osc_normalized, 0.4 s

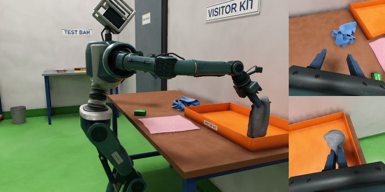R 582 -557 180, 62 -6 -78, -3 -100 5, 8. L 428 269 218, 57 -36 -74, -54 -84 0, 59. Base. Camera -229 -1385 434, 31 93 -20, 95 -32 -1

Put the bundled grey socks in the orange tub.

[0.012, -0.294, -0.336, -0.144, 0.134, -0.112, 0.90, 0.000, 0.000, 0.000, 0.000, 0.000, 0.000, -0.07, 0.000, 0.000, 0.000]
